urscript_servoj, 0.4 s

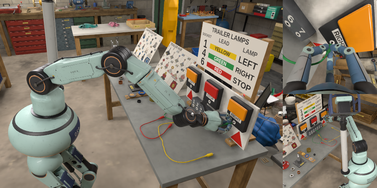R joints 15 58 67 -65 -38 107, 812 -83 963, 87 33 -36, 47 -75 47, 6, tips 0 -11 146, 7 4 145, -11 7 147. Torso joints 288. Base. Camera 430 -835 1545, -2 87 -50, 100 2 1
servoj([0.2618, 1.0171, 1.1752, -1.1280, -0.6594, 1.8616])
rq_move(244)
set_thumb([0.000, -0.011, 0.146])
set_index([0.007, 0.004, 0.145])
set_middle([-0.011, 0.007, 0.147])
set_torso([0.288])
set_base([0.000, 0.000, 0.0000])

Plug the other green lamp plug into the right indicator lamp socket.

servoj([0.2573, 1.0277, 1.1507, -1.1398, -0.6503, 1.8796])
rq_move(223)
set_thumb([-0.002, 0.012, 0.132])
set_index([-0.014, -0.007, 0.130])
set_middle([0.018, -0.016, 0.121])
set_base([0.000, 0.000, -0.0001])
